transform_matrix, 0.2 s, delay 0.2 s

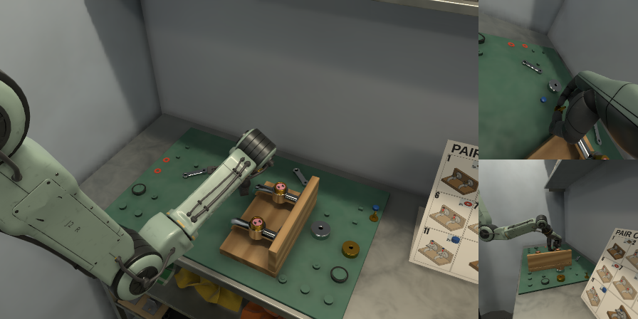R 598 67 54, 1 0 -100, 68 73 1, 7, tips 22 37 129, 24 73 131, 8 54 76, -13 51 67. Base. Camera 7 -443 841, 56 49 -66, 64 -77 -3
matrix: -0.733 0.681 0.005 0.598 0.681 0.733 0.003 0.067 -0.002 0.006 -1.000 0.054; gripper: 0.007; thumb: 0.022 0.037 0.129; index: 0.024 0.073 0.131; middle: 0.008 0.054 0.076; ring: -0.013 0.051 0.067
base: 0.000 0.000 0.000

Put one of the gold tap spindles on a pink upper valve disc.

matrix: -0.554 0.832 -0.003 0.606 0.832 0.554 -0.002 0.029 0.000 -0.003 -1.000 0.100; gripper: 0.000; thumb: 0.023 0.044 0.126; index: 0.025 0.067 0.129; ring: -0.013 0.051 0.068
